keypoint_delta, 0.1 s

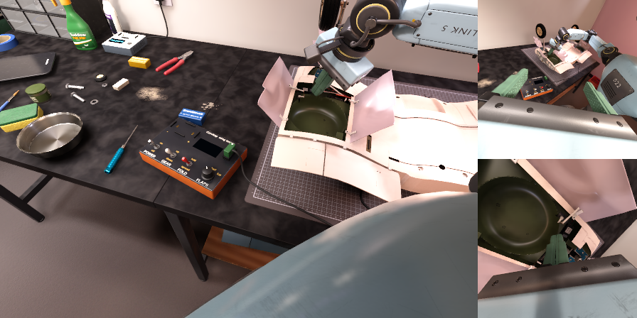R 188 329 487, -14 93 33, -57 -35 74, 0. L -333 50 208, 88 30 37, 41 -6 -91, 110. Camera 1323, 0 77 64, 100 0 0

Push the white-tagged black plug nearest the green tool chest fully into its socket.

R507500501492502496482498497 L500500500
